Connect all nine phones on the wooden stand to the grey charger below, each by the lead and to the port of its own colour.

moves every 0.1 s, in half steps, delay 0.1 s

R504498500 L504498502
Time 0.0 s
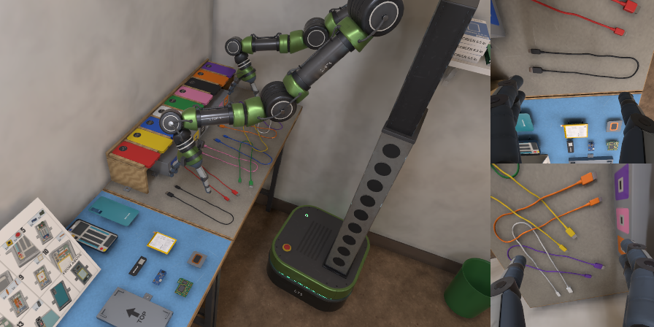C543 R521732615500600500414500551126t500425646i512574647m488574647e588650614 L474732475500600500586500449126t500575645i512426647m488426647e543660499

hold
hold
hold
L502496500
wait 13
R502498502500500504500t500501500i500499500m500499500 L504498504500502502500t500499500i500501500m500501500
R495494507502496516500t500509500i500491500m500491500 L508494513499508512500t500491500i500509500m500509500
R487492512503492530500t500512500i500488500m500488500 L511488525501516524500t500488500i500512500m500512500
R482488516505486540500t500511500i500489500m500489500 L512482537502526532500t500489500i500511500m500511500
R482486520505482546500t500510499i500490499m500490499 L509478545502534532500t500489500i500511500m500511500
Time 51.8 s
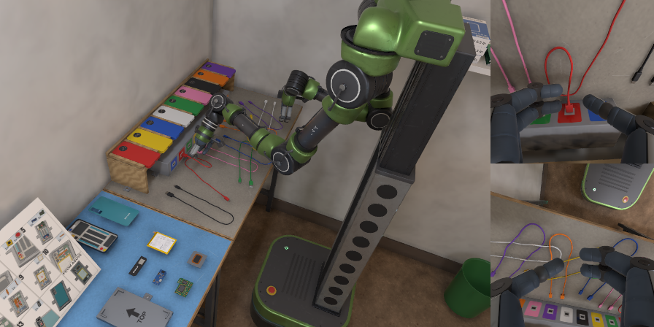C543 R563732579493600503499503400019t500481629i512517630m488517630e649695545 L481744516481598506449496414023t500520629i512481631m488480630e561696467

L560480367496508494500t500495497i500504498m500504498
L560480367496508496500t500500501i500500501m500501501
L560480367496508496500
L558480367496508496500
L558480367496508494500
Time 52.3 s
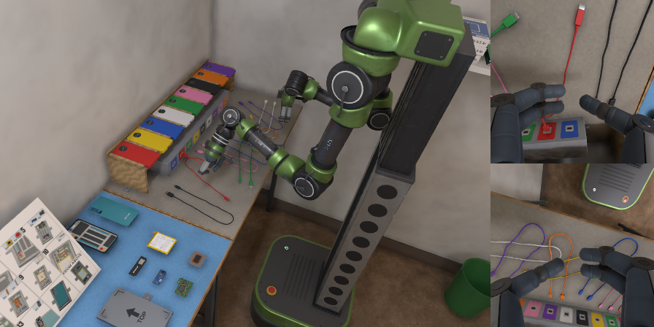C543 R562732579493600503499503400019t500481629i512517630m488517630e649695545 L492740492485599506444496417018t500518629i512483631m488483630e578700448

L556480367496508494500
L556480367494508494500
L556480367494508496500
L556482367494508496500
L556482369496508496500
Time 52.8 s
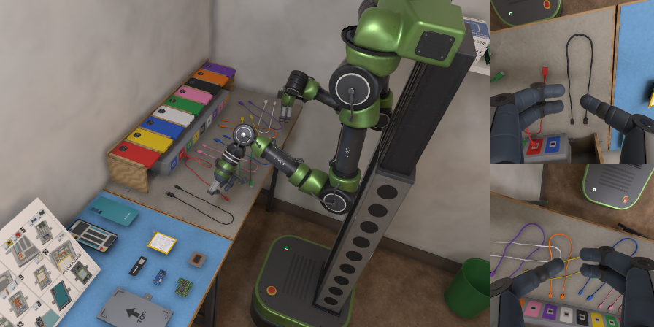C543 R562732579493600503499503400019t500481629i512517630m488517630e649695545 L503737464489599504439497421018t500518629i512483631m488483631e598698439

L551482381496506496500
L544484396496506496500
L530490432
hold
hold
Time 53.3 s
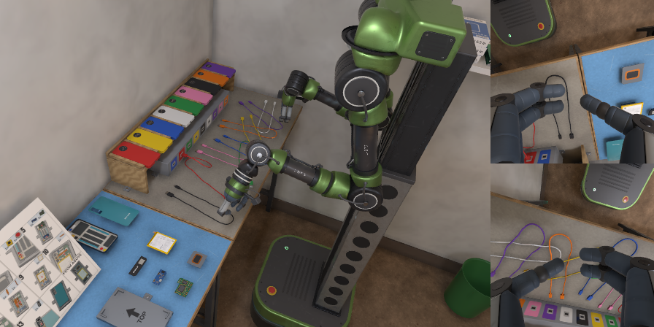C543 R563732579493600503499503400019t500481629i512517630m488517630e649695545 L512734443492600503436497424018t500518629i512483631m488483631e611695442

hold
hold
hold
hold
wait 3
B500503500
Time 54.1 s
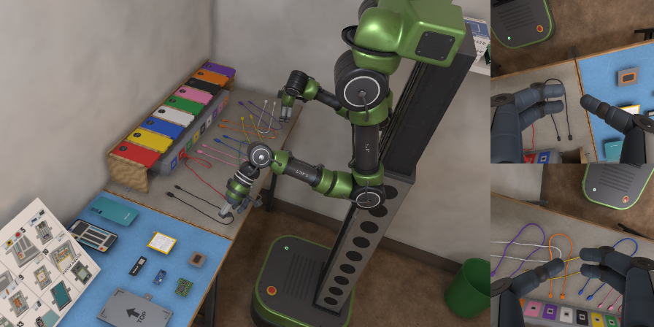C543 R563732579493600503499503400019t500481629i512517630m488517630e649695545 L512734442493600502435497424018t500518629i512483631m488483631e611695442

B500512499
B500525499
B500537499
B500547499
L497504490 B499555498
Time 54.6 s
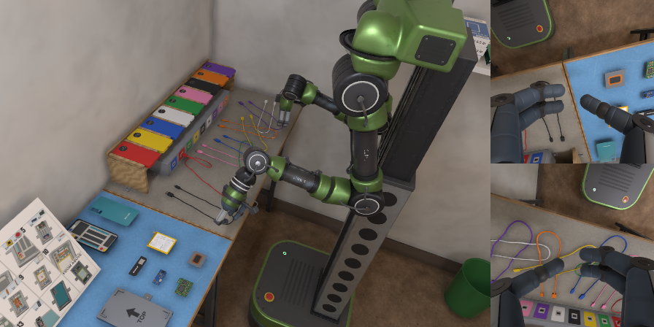C543 R558732566493600503499503400019t500481629i512517630m488517630e644695531 L507733429492600502435497424018t500518629i512483631m488483631e606695429

B499559498
B500558498
B500555498
B500549498
B500540498
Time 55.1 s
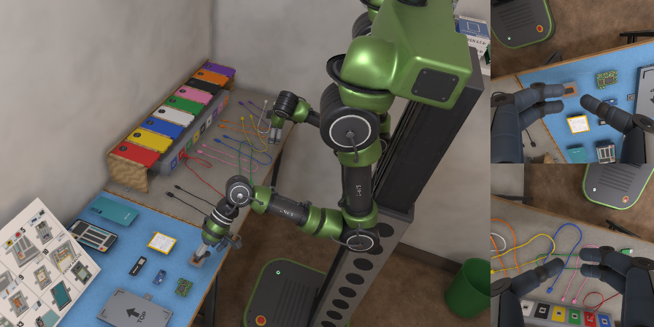C543 R547732536494600504498503400019t500481629i512517630m488517630e634695502 L495734400493600503435497424018t500518629i512483631m488483631e595695400

B500529499
B500517499
hold
hold
hold
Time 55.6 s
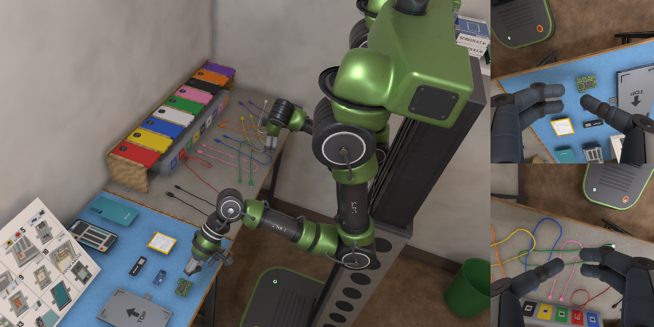C543 R545732529494600503498503400019t500481629i512517630m488517630e631695494 L492734393493600502434497425018t500518629i512483631m488483631e592695392

hold
hold
hold
hold
hold
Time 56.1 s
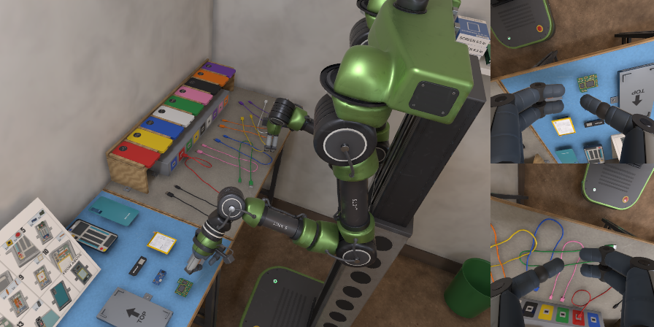C543 R545732529494600503498503400019t500481629i512517630m488517630e631695494 L492734393493600502434497425018t500518629i512483631m488483631e592695392

hold
R481506519500508500500
R458514536500516500500
R429522555500524500500
R413528566500530500500
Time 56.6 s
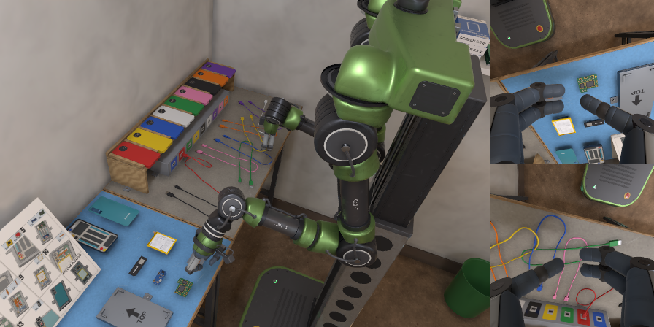C543 R539734534494600504491503400019t500481629i512517630m488517630e623697495 L493734394492600502434497425018t500518629i512483631m488483631e592695392

R402530576500534500500
R400532580502536500500
R400532582502536500500
R400532582502536500500
R400532582502536502500
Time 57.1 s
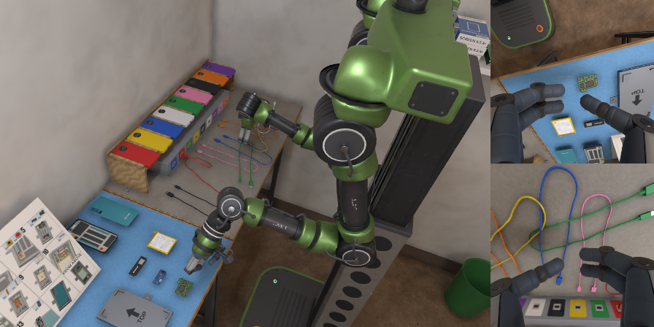C543 R519741550495600505466503406019t500481629i512517630m488517630e596700502 L492734394493600502434497425018t500518629i512483631m488483631e592695392

R400532582502534502500
R402534580502534502500
R404536578500534500500
R419546566500530500500
R438554551500524500500
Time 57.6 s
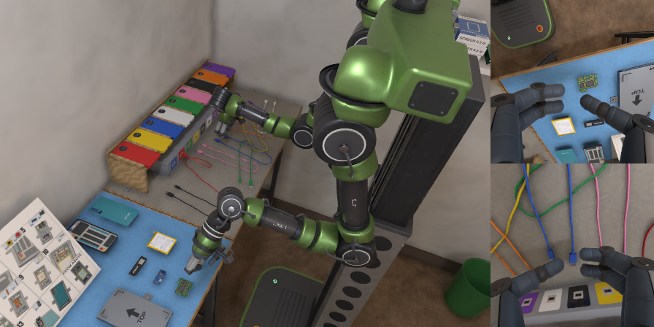C543 R498749566497600506445503417019t500481629i512517630m488517630e570694513 L492734394493600502434497425018t500518629i512483631m488483631e592695392

R465558530
R485554513
R498538504502502502500
hold
hold
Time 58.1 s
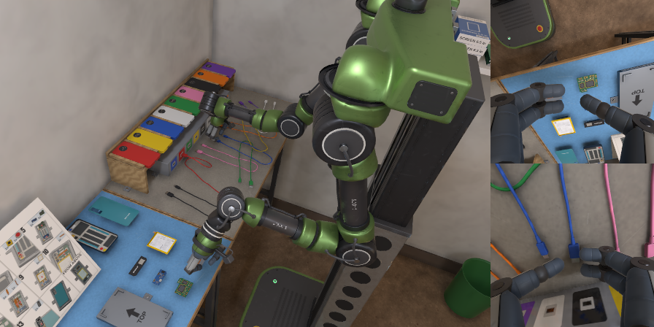C543 R494758570497600507440504420019t500481629i512517630m488517630e563691517 L492734394493600502434497425018t500518629i512483631m488483631e592695392

hold
hold
R502506496488498507500
R504514492479496515500
R506518494479496515500
R506520494
